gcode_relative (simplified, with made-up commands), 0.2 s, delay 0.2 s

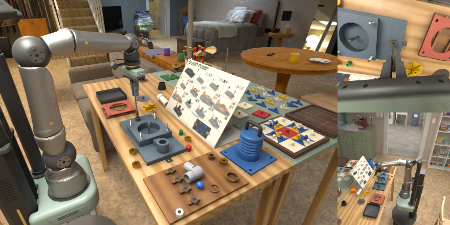R 399 106 165, 0 0 -100, -26 97 0, 7. Base. Camera 105 -767 542, 42 78 -47, 88 -48 -1

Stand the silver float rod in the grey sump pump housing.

G91 G1 X-0.2 Y-0.9 Z-8.0 A0.0 B0.0 C0.0 S0.0
